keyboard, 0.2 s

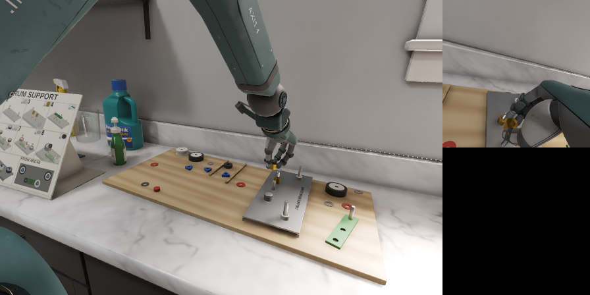R 154 257 604, -14 96 24, 86 0 51, 13, tips 15 32 124, 24 60 125, 6 60 125. Base. Camera 362, 1 34 94, 100 -3 0

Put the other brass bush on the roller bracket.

> d5 f18 s6 e1 x13
